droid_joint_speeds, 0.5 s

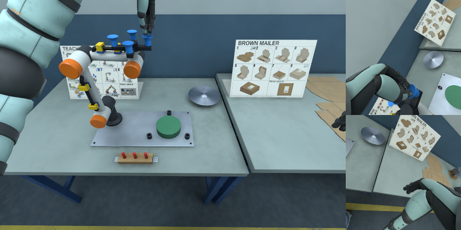R joints 43 134 -15 129 -88 90 -139, 337 -348 327, -28 19 -94, 78 -53 -34, 81, tips 13 -10 103, 18 89 104, 3 90 105. L joints 105 34 -35 68 104 -125 69, 614 71 437, 0 5 -100, -94 34 1, 4, tips 13 -30 104, 18 -47 105, 3 -48 105. Torso joints 203. Base. Head 0 36. Camera 172 -1 555, 69 0 -72, 0 -100 0

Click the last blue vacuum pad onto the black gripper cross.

[-0.03, -0.01, 0.05, -0.01, 0.00, 0.01, 0.00, 0.00, 0.000, 0.000, 0.000, 0.000, 0.000, 0.000, 0.000, 0.000, 0.000, -0.10, 0.00, 0.05, 0.08, -0.05, 0.00, 0.01, 0.93, 0.000, 0.002, 0.003, 0.000, -0.002, 0.002, 0.000, 0.000, 0.000, -0.002, 0.000, 0.000, 0.000, 0.00, 0.00]
